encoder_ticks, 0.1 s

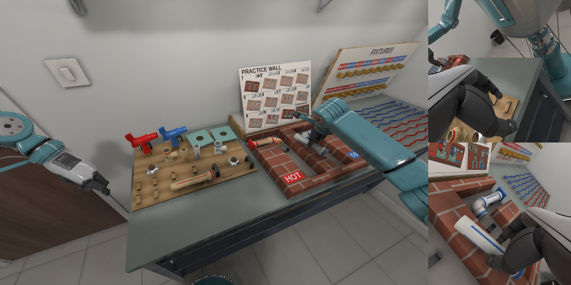R joints 64 46 -49 83 29 -96 78, 593 -420 90, 0 1 -100, 54 -84 -1, 11, tips 16 29 124, 15 66 125, 7 45 63. L joints 75 82 -71 108 122 -80 -79, 363 341 124, 0 1 -100, 20 98 1, 29, tips 15 -17 124, 15 -77 125, 6 -44 74. Torso joints 300. Base. Head 0 43. Camera 154 0 511, 73 0 -68, 0 -100 0
2777,2570,1494,2996,2378,961,2937,11,16,29,124,15,66,125,7,45,63,2905,2979,1239,3278,3436,1141,1145,29,15,-17,124,15,-77,125,6,-44,74,300,0,0,2048,2047,2538

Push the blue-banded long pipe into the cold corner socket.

2804,2562,1504,2859,2355,995,2930,0,16,38,121,16,57,123,7,45,63,2905,2979,1239,3278,3436,1141,1145,29,15,-16,124,15,-76,125,6,-43,74,300,0,0,2048,2047,2538
